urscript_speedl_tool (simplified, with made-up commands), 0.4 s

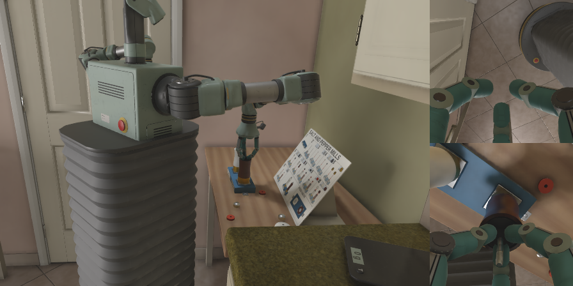R 147 457 1174, -1 100 3, 18 3 -98, 10, tips 0 -14 146, 11 6 146, -11 6 146. L -305 278 1399, 0 100 0, 76 0 -64, 21, tips 0 18 146, 16 -9 146, -16 -9 146. Base. Camera 605, 1 33 95, 100 -4 0

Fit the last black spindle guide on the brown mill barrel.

right: speedl(in_tool([0.002, -0.002, 0.000, 0.00, 0.00, 0.00]), a=5)
right: rq_move(237)
right: set_thumb([0.000, -0.024, 0.010])
right: set_index([0.023, 0.017, 0.013])
right: set_middle([-0.024, 0.012, 0.011])
left: speedl(in_tool([0.001, 0.000, 0.000, 0.00, 0.00, 0.00]), a=5)
left: rq_move(218)
left: set_thumb([0.000, 0.000, 0.000])
left: set_index([0.000, 0.000, 0.000])
left: set_middle([0.000, 0.000, 0.000])
set_base([0.000, 0.000, 0.000])
